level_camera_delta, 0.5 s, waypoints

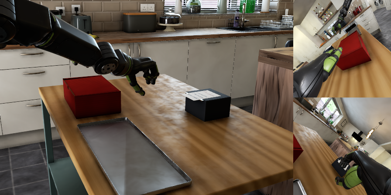R 1 264 924, 35 86 37, 49 -51 71, 34, tips 15 22 125, 24 70 125, 6 72 125, -10 40 66, -22 39 59. L -283 328 1319, 22 94 -26, -61 34 72, 30, tips 55 -104 75, 27 -143 97, 4 -153 102, -18 -145 97, -40 -122 87. Base. Camera 403, 0 31 95, 100 -1 0

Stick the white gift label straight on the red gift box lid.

R558512544517534489500t500500500i500501500m500499500r500500500l500500500 L493494523502508502501t500500500i500500500m500501501r500501501l500498497 B500500500
